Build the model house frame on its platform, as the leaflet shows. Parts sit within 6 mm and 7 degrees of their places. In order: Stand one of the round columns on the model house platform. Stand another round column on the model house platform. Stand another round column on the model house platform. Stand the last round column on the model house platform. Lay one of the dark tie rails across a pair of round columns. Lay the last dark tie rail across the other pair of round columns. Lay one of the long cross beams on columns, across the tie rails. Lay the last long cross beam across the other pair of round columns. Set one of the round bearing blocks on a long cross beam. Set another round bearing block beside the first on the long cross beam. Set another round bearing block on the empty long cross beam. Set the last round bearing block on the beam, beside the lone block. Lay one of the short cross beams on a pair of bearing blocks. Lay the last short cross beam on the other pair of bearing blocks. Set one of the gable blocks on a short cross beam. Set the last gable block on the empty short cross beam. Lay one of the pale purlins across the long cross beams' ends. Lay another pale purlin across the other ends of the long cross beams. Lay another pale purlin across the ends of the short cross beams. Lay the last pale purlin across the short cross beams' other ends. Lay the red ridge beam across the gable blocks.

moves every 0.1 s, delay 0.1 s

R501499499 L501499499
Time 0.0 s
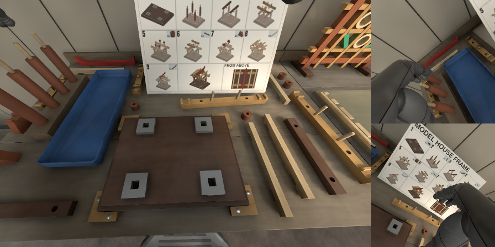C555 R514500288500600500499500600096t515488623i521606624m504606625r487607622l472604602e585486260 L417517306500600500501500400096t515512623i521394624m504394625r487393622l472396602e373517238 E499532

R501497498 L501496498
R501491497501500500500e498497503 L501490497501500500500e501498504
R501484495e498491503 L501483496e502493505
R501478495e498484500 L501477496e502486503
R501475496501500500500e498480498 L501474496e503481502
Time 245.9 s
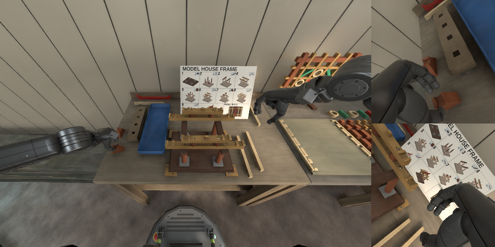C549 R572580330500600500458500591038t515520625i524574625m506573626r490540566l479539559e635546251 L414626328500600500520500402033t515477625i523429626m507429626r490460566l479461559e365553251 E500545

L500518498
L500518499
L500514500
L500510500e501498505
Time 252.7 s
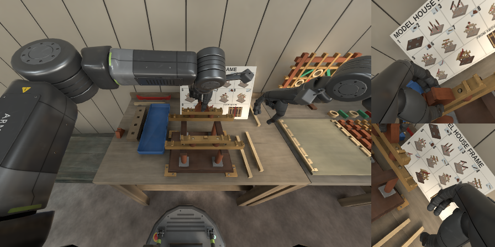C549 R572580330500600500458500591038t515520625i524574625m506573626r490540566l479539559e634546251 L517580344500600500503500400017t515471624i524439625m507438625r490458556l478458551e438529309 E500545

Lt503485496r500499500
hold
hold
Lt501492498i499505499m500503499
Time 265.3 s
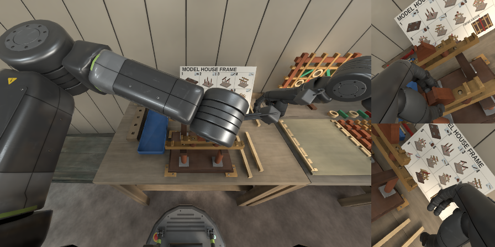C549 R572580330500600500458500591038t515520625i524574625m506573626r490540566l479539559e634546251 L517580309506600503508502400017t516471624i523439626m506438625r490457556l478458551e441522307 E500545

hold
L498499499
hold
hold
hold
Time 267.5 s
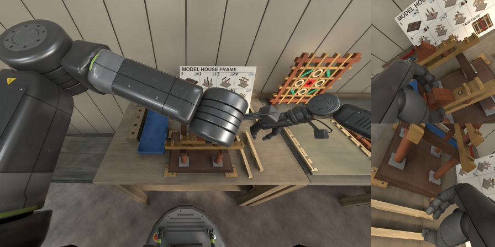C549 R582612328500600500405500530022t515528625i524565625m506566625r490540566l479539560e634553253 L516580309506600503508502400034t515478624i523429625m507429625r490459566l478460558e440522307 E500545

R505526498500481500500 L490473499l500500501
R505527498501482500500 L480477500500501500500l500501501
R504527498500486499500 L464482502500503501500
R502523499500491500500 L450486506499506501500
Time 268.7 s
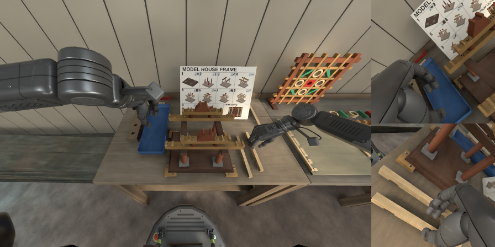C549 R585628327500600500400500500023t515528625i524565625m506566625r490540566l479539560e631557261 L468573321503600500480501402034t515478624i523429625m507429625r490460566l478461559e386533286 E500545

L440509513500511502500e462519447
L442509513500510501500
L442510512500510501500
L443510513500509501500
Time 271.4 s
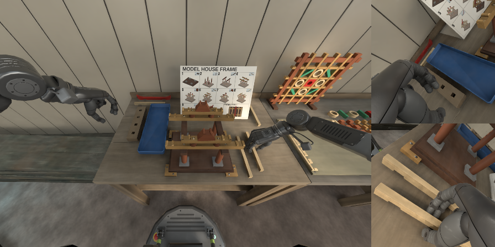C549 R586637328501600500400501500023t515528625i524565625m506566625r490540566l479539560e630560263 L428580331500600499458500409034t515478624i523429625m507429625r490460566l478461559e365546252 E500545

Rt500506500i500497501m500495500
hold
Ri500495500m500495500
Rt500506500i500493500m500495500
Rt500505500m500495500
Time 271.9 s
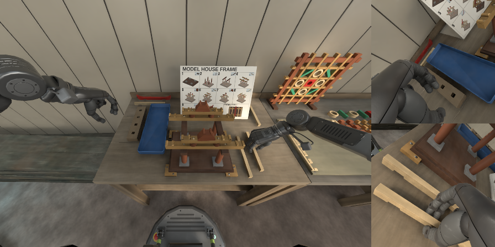C549 R586637328501600500400501500014t515533625i524563626m506561625r490540566l479539560e630560263 L428580331500600499458500409034t515478624i523429625m507429625r490460566l478461559e365546252 E500545

Rt500501500m500500499
Rt500507497i499497498m500497498l500500499
Rt501512495i499495497m499495497r500500497l501500498
Rt501517494i499493497m499493497l501500497
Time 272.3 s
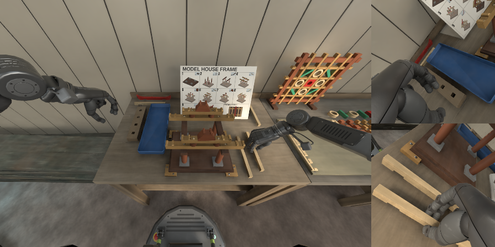C549 R586636328500600500400500500011t515533625i524559626m507560625r490540566l479539560e630560263 L428580331500600499458500409034t515478624i523429625m507429625r490460566l478461559e365546252 E500545

Rt501515495r500500497
R500495500r500500497l501500497
R499486500r500500497e502491497
R496473500r500500497l500500498
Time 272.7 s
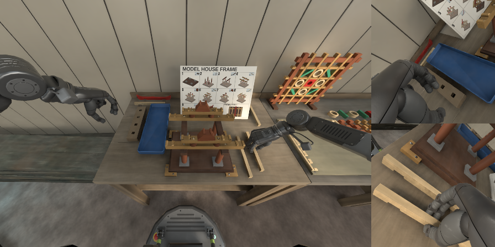C549 R586636328501600500400501500009t515535624i524559625m506559625r490540562l479539556e630560263 L428580331500600499458499409034t515478624i523429625m507429625r490460566l478461559e365546252 E500545

R489462499r500500497l500500498
R482453499
R477448499r500501498l500501498
R476446499
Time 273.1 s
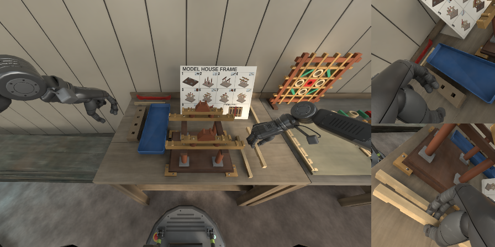C549 R582623328501600500400501500009t515535624i524559625m506559625r490540559l479539553e631556262 L428580331500600499458499409034t515478624i523429625m507429625r490460566l478461559e365546252 E500545

R476446499
R476445499t502514495r499501499l500501499e498484505
R475445499500500501500e497483507
R470449498
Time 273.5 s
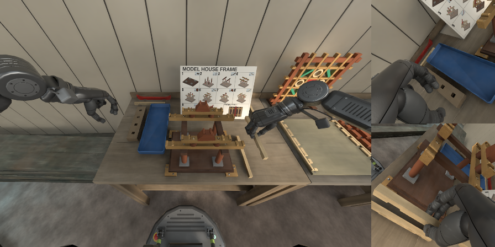C549 R573603327501600500400501500009t515535624i524559625m506559625r490541558l479540552e631551262 L428580331500600499458499409034t515478624i523429625m507429625r490460566l478461559e365546252 E500545

R462457498i498492497r500501499l500501499
R456467498
R455479498
R464492498
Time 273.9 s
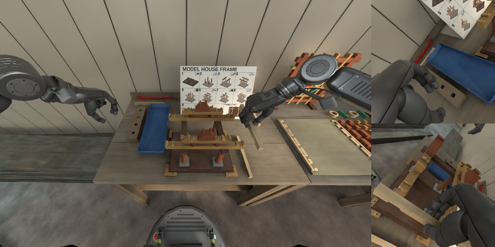C549 R559585327500600500400500500009t515535624i523559625m506559625r490542556l478542551e628545269 L428580331500600499458499409034t515478624i523429625m507429625r490460566l478461559e365546252 E500545

R478502498e493496511
R492507499
R498505499
hold
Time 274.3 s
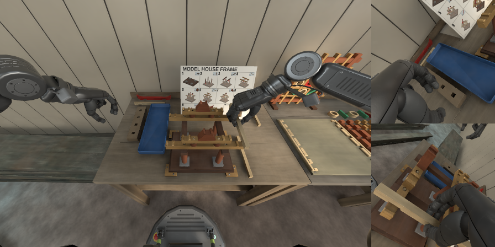C549 R549584326500600500400500500009t515535624i523559625m506559625r490542556l478542551e625543273 L428580331500600499458499409034t515478624i523429625m507429625r490460566l478461559e365546252 E500545

hold
hold
R501503500501499503500
R502507501502498505500
R502512500
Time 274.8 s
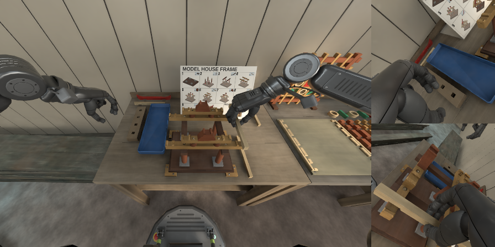C549 R549585326499600500400499500009t515535624i523559625m506559625r490542556l478542551e625544273 L428580331500600499458500409034t515478624i523429625m507429625r490460566l478461559e365546252 E500545

R501513500
R500513499500500501500
R500511499
hold
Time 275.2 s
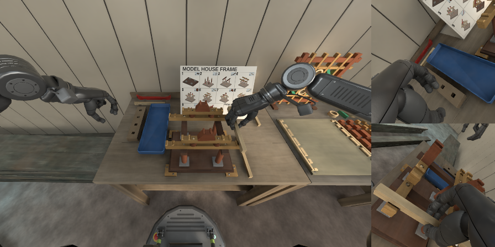C549 R549590327495600502400495498009t515535624i523559625m506559625r490542556l478542551e626547272 L428580331500600499458499409034t515478624i523429625m507429625r490460566l478461559e365546252 E500545

R500502500
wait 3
Rt501507498i500496499m500497499
Rt500499500i500499500m500499500
Ri500501500m500501500
Rt500499500i500502500m500502500
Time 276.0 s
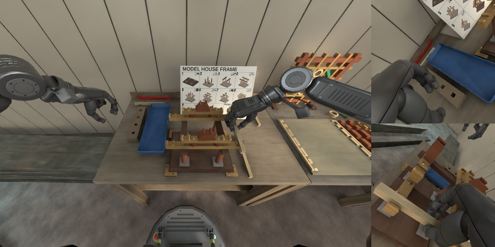C549 R549592327495600502400495498011t515533624i524560626m506559625r490542556l478542551e626548272 L428580331500600499458500409034t515478624i523429625m507429625r490460566l478461559e365546252 E500545

Rt500499500i500503500m500503500
Rt500498500i500503500m500503500
Rt500495500i500504500m500504500r500499504l500499503
Rt500496500
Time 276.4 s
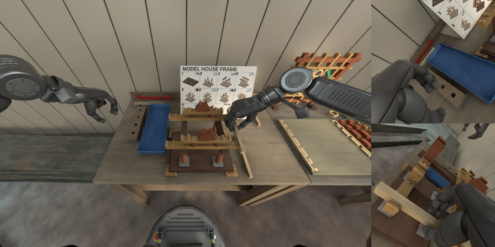C549 R549592327495600502400495498016t515532624i524563625m506563625r490542556l478542551e626548272 L428580331500600499458499409034t515478624i523429625m507429625r490460566l478461559e365546252 E500545

Rr500497504l501498506
Ri500501500m500501500r500499505
R501493499l500500503
R501483499r500501503l500500502
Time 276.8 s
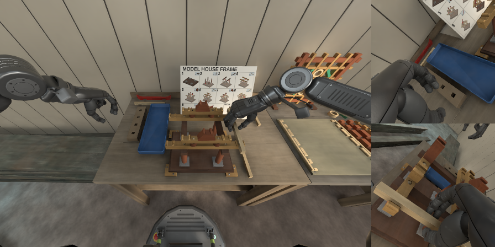C549 R549592327495600502400495498022t515528624i524565625m506565625r490539563l479539557e626548272 L428580331500600499458499409034t515478624i523429625m507429625r490460566l478461559e365546252 E500545

R507476499r500500502l500500502
R519477497500500499500r500500502
R531488495
R540505494499500499500e512501477
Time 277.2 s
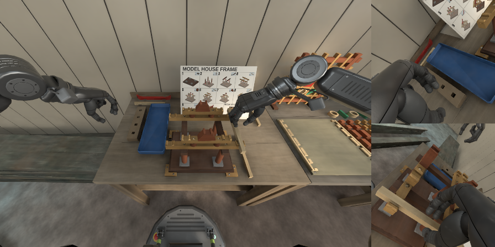C549 R553584326495600502400495498023t515528624i524566625m506566625r490540565l478539559e627546271 L428580331500600499458499409034t515478624i523429625m507429625r490460566l478461559e365546252 E500545

R540524493499501498500
R533540492499501498500
R523551491499500498500
R513557492499500498500 L500499500
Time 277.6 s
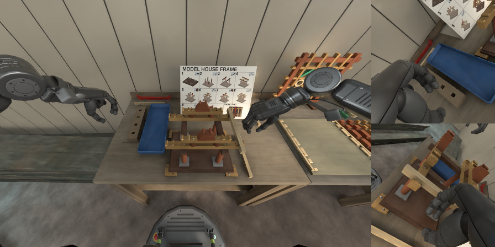C549 R567595323497600501400497499023t515528624i524566625m506566625r490540566l478540559e631548262 L428580331500600499458500409034t515478624i523429625m507429625r490460566l478461559e365546252 E500545

R507559494500500498500
R504560494500500498500e499512501
R504553496e498509504
R502542497
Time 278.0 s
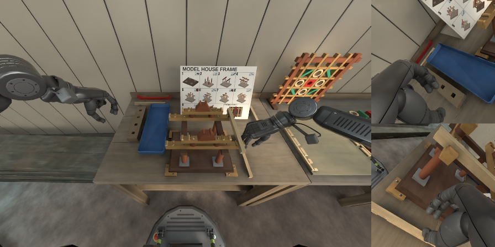C549 R570619321500600500400500499023t515528624i524566625m506566625r490540566l478540559e632554260 L428580331500600499458500409034t515478624i523429625m507429625r490460566l478461559e365547252 E500545

R501528499
R500512499
hold
hold
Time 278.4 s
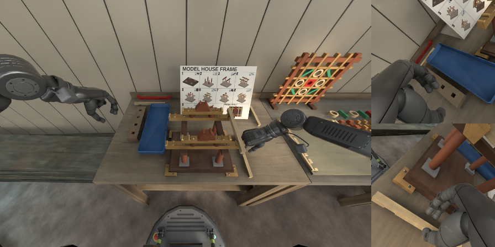C549 R571628321500600500400500499023t515528624i524566625m506566625r490540566l478540559e631556261 L428580331500600499458499409034t515478624i523429625m507429625r490460566l478461559e365546252 E500545

R500499500
hold
R500503500500501500500
R500509500
R500514499
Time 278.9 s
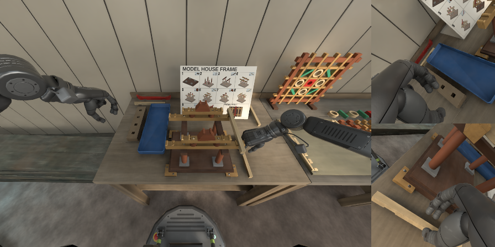C549 R571629321500600500400500500023t515528624i524566625m506566625r490540566l478540559e631557261 L428580331500600499458499409034t515478624i523429625m507429625r490460566l478461559e365546252 E500545

R500517499
R500516499
R500512500
R500506500
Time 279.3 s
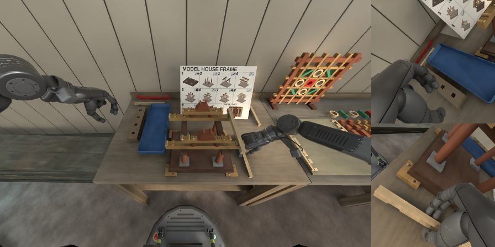C549 R571635320500600500400500500023t515528624i524566625m506566625r490540566l478540559e631559262 L428580331500600499458499409034t515478624i523429625m507429625r490460566l478461559e365546252 E500545

R500502500
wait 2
Rt500504500i500495500m500495500
hold
Rt500505500i500494500m500495500
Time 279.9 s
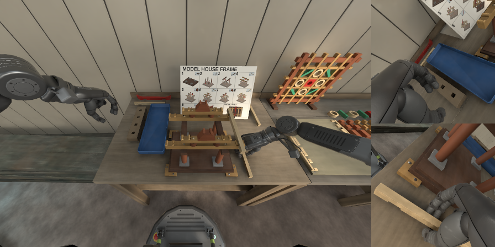C549 R571637321500600500400500500021t515528624i524565626m506565625r490540566l478540559e631559263 L428580331500600499458500409034t515478624i523429625m507429625r490460566l478461559e365546252 E500545

Rt500504500i500494500m500495500
Rt500504500i500494500m500495500
Rt500499500i500493500m500495500
Rt500504499i499497499m500499499
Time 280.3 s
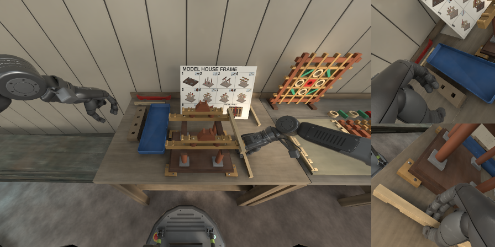C549 R571636321500600500400500500012t515532625i524559626m506559626r490540566l478540559e631559263 L428580331500600499458500409034t515478624i523429625m507429625r490460566l478461559e365546252 E500545

Rt501511497i499496498m500498498r500501498l501500498
Rt502518494i498495497m500496497r500500497
Rt502516495r500500497l501500497
R500495500i498492497m500493497r500500497
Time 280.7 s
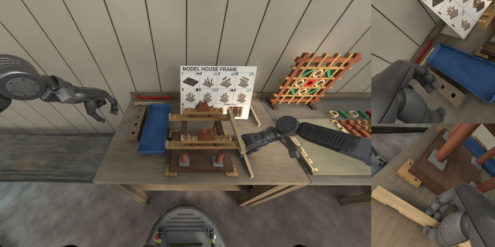C549 R571637321500600500400500500010t515533624i524558626m506558625r490540564l479540558e631559263 L428580331500600499458500409034t515478624i523429625m507429625r490460566l478461559e365546252 E500545

R500486500r500500497l500500498
R499473500i499491497r500500497l500500498
R499461500
R498452500r500501497l500501498
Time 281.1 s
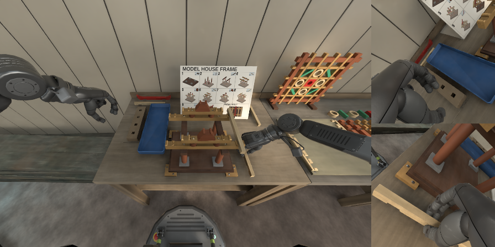C549 R571632321500600500400500500009t515534624i524558626m507558625r490540561l479540555e631558261 L428580331500600499458499409034t515478624i523429625m507429625r490460566l478461559e365546252 E500545

R498446501e503485494
R497443501i498492497r500501498l500501498e502484496
R495442501e501483499
R491443502r500501498l500501498
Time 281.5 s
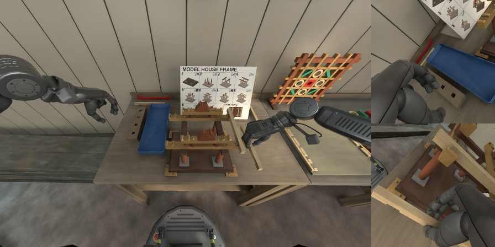C548 R570612321500600500400500500009t515534624i524558626m507558625r490541558l479541553e633553259 L428580331500600500458500409034t515478624i523429625m507429625r490460566l478461559e365546253 E500545

R484445503
R475449504
R465456504r499502499
R457462503
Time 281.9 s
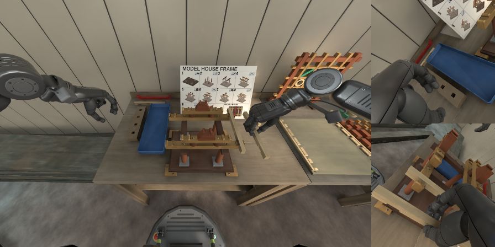C549 R564590322500600500400500500009t515534624i524558626m507558625r490542556l478542551e631547262 L428579331500600499458499409034t515478624i523429625m507429625r490460566l478461559e365546252 E500545

R453466502
R451469501e480482531
R449471501500500500500e477480532
R448474500e473480532
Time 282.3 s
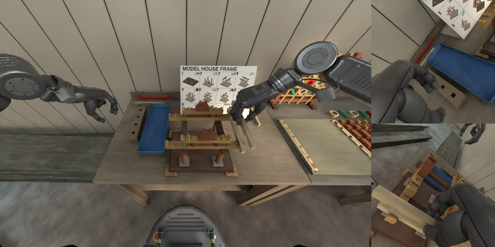C549 R547577323500600500400500500009t515534624i524558626m507558625r490543556l478542551e625542273 L428580331500600499458499409034t515478624i523429625m507429625r490460566l478461559e365546252 E500545

R448477499e472483531
R447480499e469482530
R446485498e466482529
R445495498e463486529
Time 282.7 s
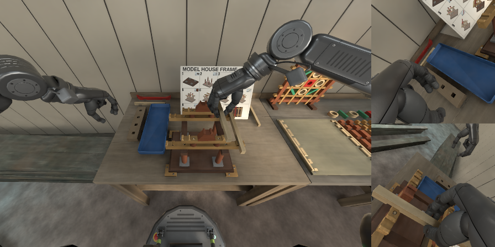C549 R526568323501600500400501500009t515534624i524558626m507558625r490543556l478542551e614534286 L428580331500600499458499409034t515478624i523429625m507429625r490460566l478461559e365546252 E500545

R445506499e462491528
R448515502e463497526
R449521505e460502526
R452525507e460506524
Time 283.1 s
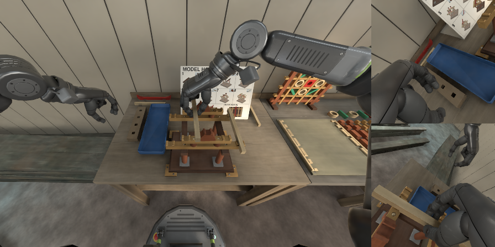C549 R505569323501600500400501500009t515534624i524558626m507558625r490543556l478542551e600530297 L428580331500600499458500409034t515478624i523429625m507429625r490460566l478461559e366546252 E500545

R457530508e461509521
R468530507
R483527504
R495520501
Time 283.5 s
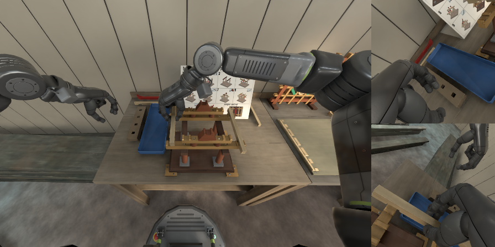C549 R487580326501600499400501500009t515534624i524558626m507558625r490543556l478542551e585532305 L428580331500600499458499409034t515478624i523429625m507429625r490460566l478461559e366546252 E500545

hold
R501502499
hold
hold
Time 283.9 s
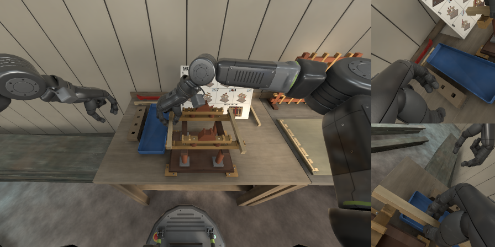C549 R486585327500600500400500500009t515534624i524558626m507558625r490543556l478542551e584535306 L428579331500600499458499409034t515478624i523429625m507429625r490460566l478461559e366546252 E500545

R501503498501501501500
R502507497502502502500
R502510497
R502510498
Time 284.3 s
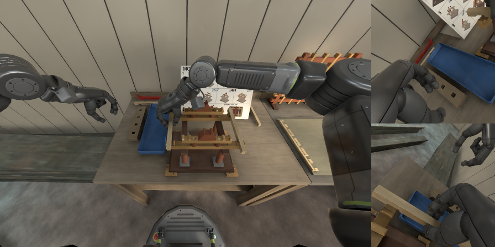C549 R485587326499600501400499501009t515534624i524558626m507558625r490543556l478542551e585536306 L428580331500600499458499409034t515478624i523429625m507429625r490460566l478461559e366546252 E500545

R501510499
R501509499t503515496m499492497
R501505499
R501502499
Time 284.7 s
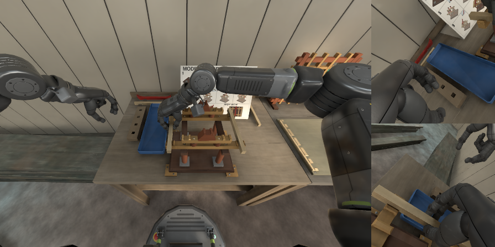C549 R486591326499600501400499502009t515533624i524557626m507558625r490543556l478542551e585538306 L428580331500600499458499409034t515478624i523429625m507429625r490460566l478461559e366546252 E500545

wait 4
R502499499
hold
hold
hold
Rt501508498i499496499m500496499
Rt500499500i500499500m500499500
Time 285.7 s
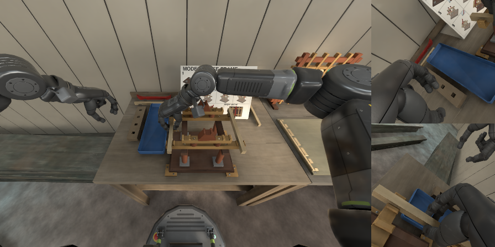C549 R486592326499600502400499502009t515534625i524557626m506558625r490543556l478542551e585539306 L428580331500600499458499409034t515478624i523429625m507429625r490460566l478461559e366546252 E500545

R501500499i500501500m500501500
Rt500499500i500502500m500502500e498496500
Rt500498500i500502500m500502500
Rt500497500i500503500m500503500
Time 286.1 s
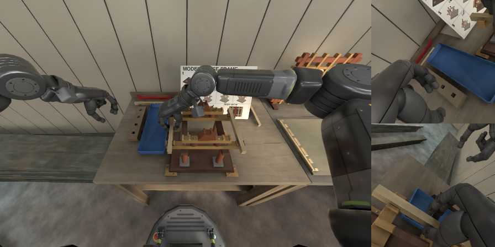C549 R486592326499600501400499502013t515531625i524560626m507560626r490543556l478542551e585538306 L428580331500600499458500409034t515478624i523429625m507429625r490460566l478461559e366546252 E500545

Rt500495500i500506500m500506500r500498504l500499503
Rt500497500
Rr500498507l501498506
Rr500500504l500499503
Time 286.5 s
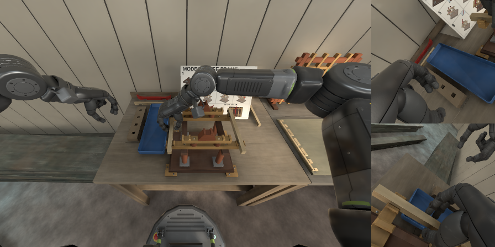C549 R486592326499600502400499502023t515527625i524565626m507566626r490541559l478541554e585538306 L428580331500600499458499409034t515478624i523429625m507429625r490460566l478461559e366546252 E500545

Rm500500499r500500504l500500503
Rl500500502
R501493499t500501500r500500502
R501483499r500500502
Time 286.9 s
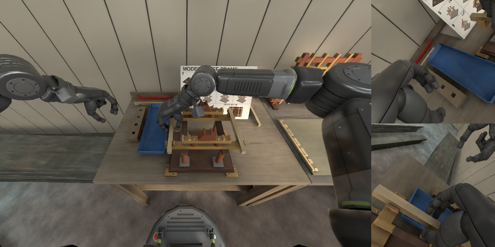C549 R486592326499600501400499502024t515527625i524566626m507566625r490541564l478540558e585538306 L428580331500600499458499409034t515478624i523429625m507429625r490460566l478461559e366546252 E500545

R507476499l501500501
R516477500r500499501
R530480500500501500500r500499501
R543481501500502500500l500499501e534494482
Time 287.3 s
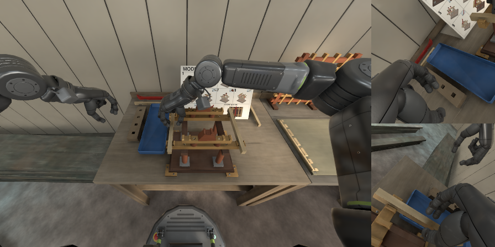C549 R489584326499600502400499502023t515528625i524566626m507566625r490541566l479540559e588535304 L428580331500600499458500409034t515478624i523429625m507429625r490460566l478461559e366546252 E500545

R553483501500503500500
R556488500500503500500
R557494500499504500500
R557499501499505499500e539508470
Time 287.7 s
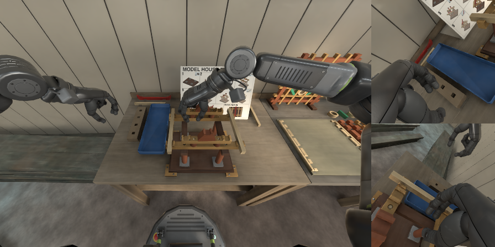C549 R509579327498600502400498506023t515528625i524566626m507566625r490540566l478539560e602535296 L428580331500600499458500409034t515478624i523429625m507429625r490460566l478461559e365546252 E500545

R557502501499505499500e536507468
R557503501500505499500e533507467
R558503503500505500500e531510466
R558503505500505500500e527511467
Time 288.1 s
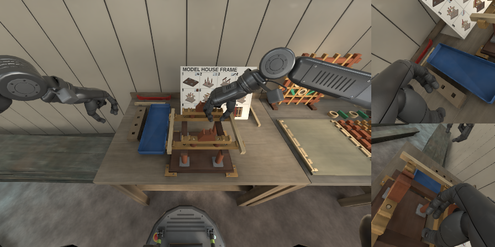C549 R531580328499600502401499513023t515528625i524566626m507566625r490540566l478539560e617538284 L428580331500600499458500409034t515478624i523429625m507429625r490460566l478461559e365546252 E500545

R557504507499506500500e522509470
R556506508499506499500e519508471
R553515508499506499500e516510474
R548523510500505499500e512510479
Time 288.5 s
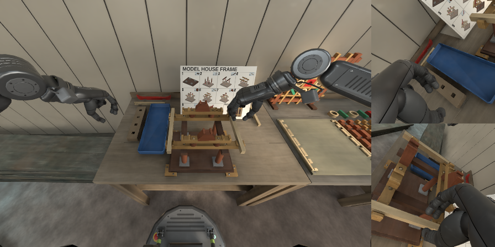C549 R553582331499600501402499521023t515528625i524566626m507566625r490540566l478539560e626542271 L428580331500600499458500409034t515478624i523429625m507429625r490460566l478461559e365547252 E500545

R541534510500505499500
R533542510500505500500
R525548508500505500500
R521550508500504499500
